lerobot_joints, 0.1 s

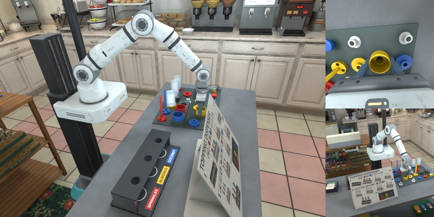R joints -14 50 88 1 42 10, 648 145 49, -1 1 -100, 6 -100 -1, 56. Torso joints 546. Base. Camera 799 -819 690, -31 78 -54, 94 33 -6
{"j1.pos": -13.7, "j2.pos": 50.2, "j3.pos": 87.9, "j4.pos": 0.6, "j5.pos": 42.3, "j6.pos": 9.6, "grip.pos": 51, "t1.pos": 545.6, "forward.pos": 0.0, "left.pos": 0.0, "turn_left.pos": 0.0}

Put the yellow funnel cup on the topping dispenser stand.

{"j1.pos": -13.7, "j2.pos": 49.4, "j3.pos": 88.0, "j4.pos": 0.6, "j5.pos": 43.0, "j6.pos": 9.6, "grip.pos": 47, "t1.pos": 545.7, "forward.pos": 0.1, "left.pos": 0.0, "turn_left.pos": 0.0}
